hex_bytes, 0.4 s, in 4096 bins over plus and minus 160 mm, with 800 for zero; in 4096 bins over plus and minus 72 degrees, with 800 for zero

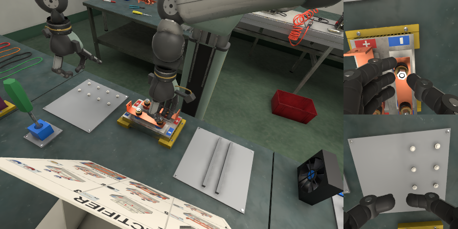R -298 390 535, 0 100 -1, 45 1 89, 13, tips 0 -16 129, 23 102 129, 0 14 130, -23 101 130. L 15 418 398, 0 100 -2, -58 -2 -81, 15, tips 0 17 145, 23 -14 147, 0 -15 147, -23 -14 146. Base. Camera 517, 9 72 69, 99 -12 0

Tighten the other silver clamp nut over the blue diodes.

800800800800800800E618008008008008008008008008008008008007F880C80681481124DE25800800800800800800800800800800800800800800800
